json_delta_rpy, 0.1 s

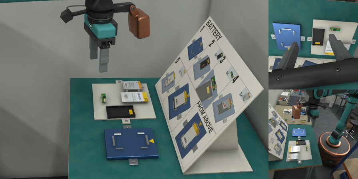R 625 45 204, -1 0 -100, 10 99 0, 66. Camera 212 -779 716, 46 70 -54, 86 -50 7

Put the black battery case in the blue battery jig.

{"arm": {"position": {"x": 10.1, "y": -0.3, "z": -19.3}, "rotation": {"roll": -0.1, "pitch": -0.3, "yaw": -1.9}}}
